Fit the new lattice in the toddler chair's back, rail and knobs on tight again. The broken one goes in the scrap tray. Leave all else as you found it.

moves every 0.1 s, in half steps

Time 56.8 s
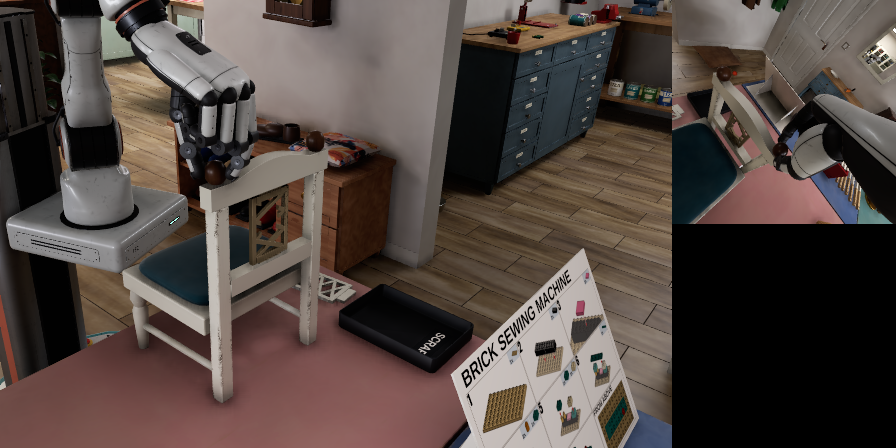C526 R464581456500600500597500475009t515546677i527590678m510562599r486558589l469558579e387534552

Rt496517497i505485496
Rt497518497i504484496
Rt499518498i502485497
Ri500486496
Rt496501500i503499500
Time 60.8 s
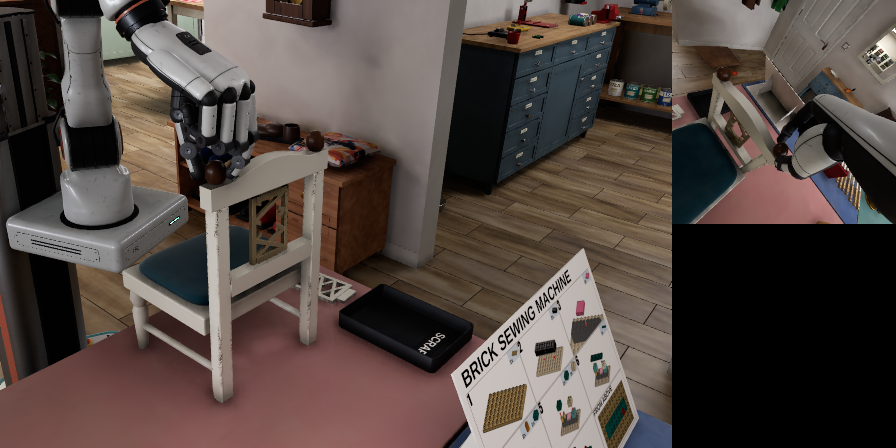C526 R464581456500600500597500475008t512547677i529589678m510562599r486558589l469558579e387534552

Rt498518498i505485497
Rt500517498i502485497
Rt496504500i503497500
Rt496501500i504500500
Rt496499500i505502500
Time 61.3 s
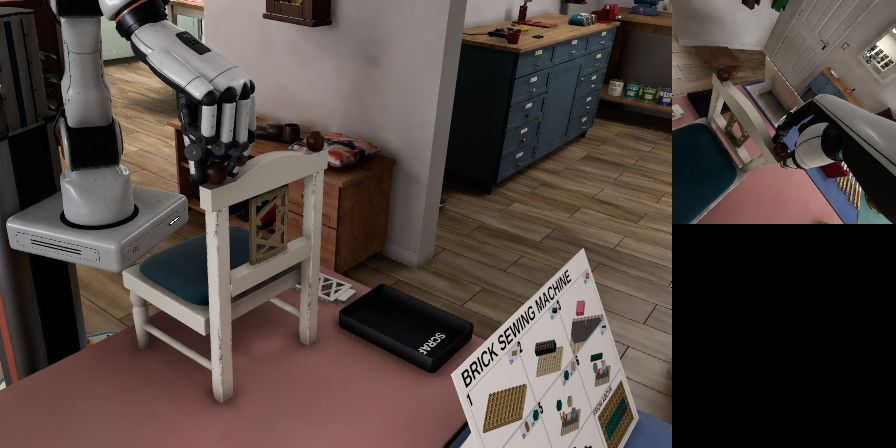C526 R464581456500600500597500475000t502552677i539584678m510562599r486558589l469558579e387534552

Rt499497500i502503500
Rt506493500i495507500
Rt514491500i487509500
Rt518491500i483508500
Rt514496499i487503499
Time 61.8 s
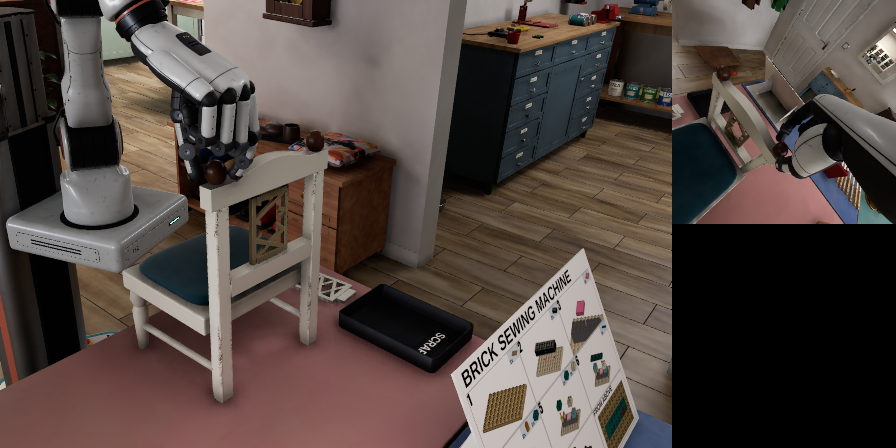C526 R464581456500600500597500475014t514543678i529594678m510563599r486558589l469558579e387534552

Rt507504499i493495499
Rt503512498i499488498
Rt502515497i501486497
Rt498513497i502487497
Rt497513497i503487497
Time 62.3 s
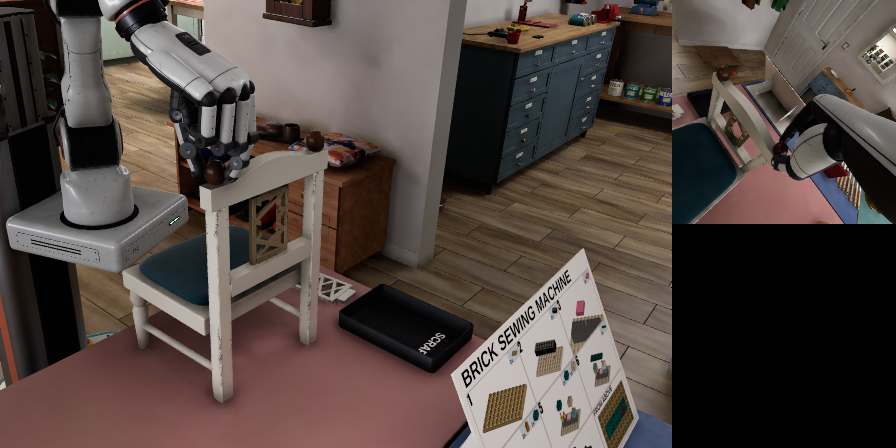C526 R464581456500600500597500475010t521545677i522591678m510562599r486558589l469558579e387534552

Rt496514497i504487497
Rt496515497i505487497
Rt496516497i506486497
Rt496517497i506486496
Rt498518497i505485496
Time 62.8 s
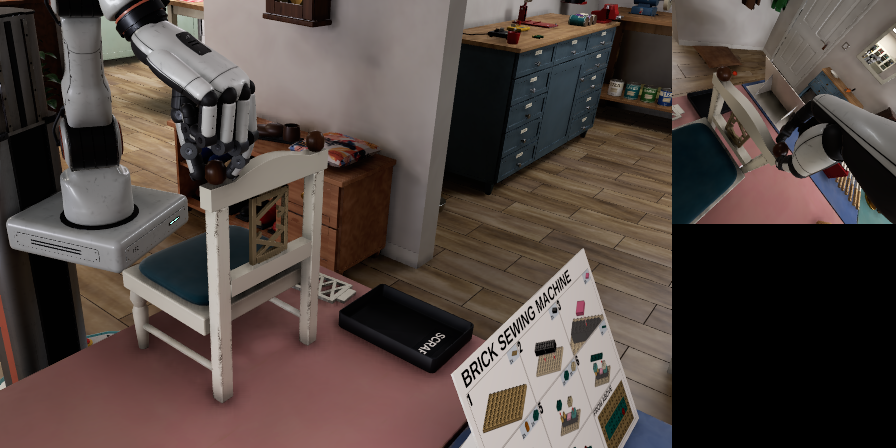C526 R464581456500600500597500475007t512547677i530589678m510562599r486558589l469558579e387534552

Rt500518497i503485496
Rt501517498i500485497
Rt496502500i503499500
Rt495499500i504502500
Rt497497500i504503500
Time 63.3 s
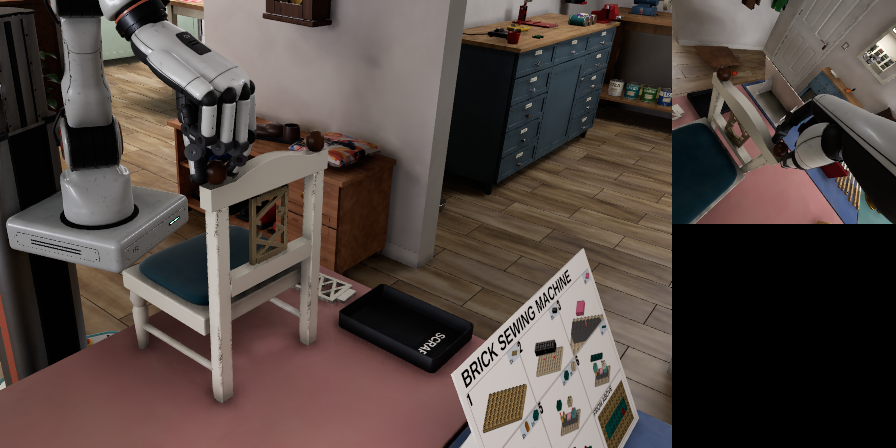C526 R464581456500600500597500475000t502552677i539584678m510562599r486558589l469558579e387534552

Rt502494500i498506500
Rt510491500i490509500
Rt517491500i484509500
Rt517493500i485506500
Rt511501499i491498499
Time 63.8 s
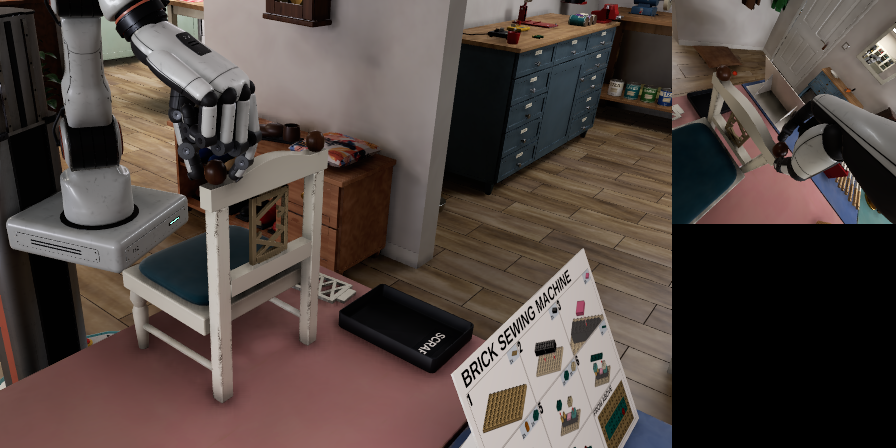C526 R464581456500600500597500475016t517542677i525596678m510562599r486558589l469558579e387534552

Rt505509498i497490498
Rt502515497i501485497
Rt498514497i502487497
Rt497513497
Rt496513497i503488497
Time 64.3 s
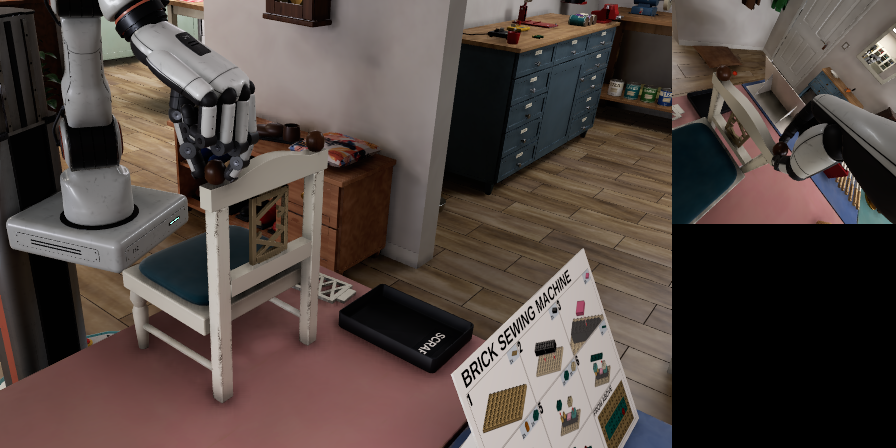C526 R464581456500600500597500475010t520545677i523591677m510562599r486558589l469558579e387534552

Rt496514497i505487497
Rt495515497i506486497
Rt495517497i506486497
Rt497517498i505485497
Rt498518498i503485497
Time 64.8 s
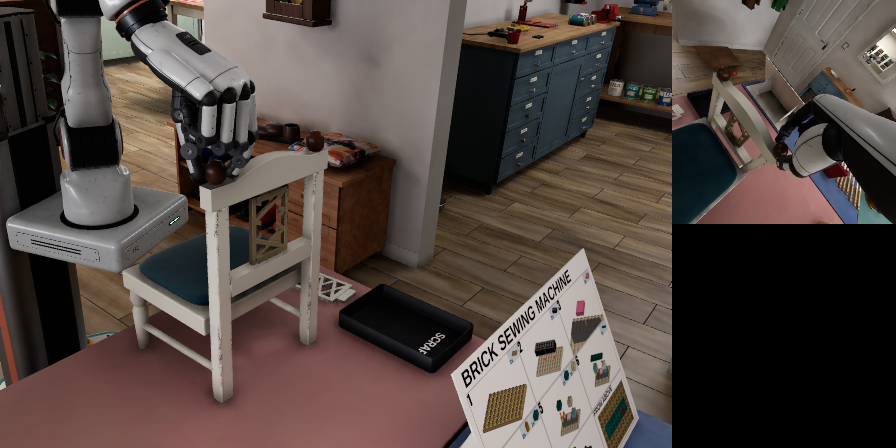C526 R464581456500600500597500475005t509549677i533587678m510562599r486558589l469558579e387534552

Rt501517498i502485496
Rt496504500i504497500
Rt496500500i504500500
Rt496498500i504502500
Rt500496500i501505500
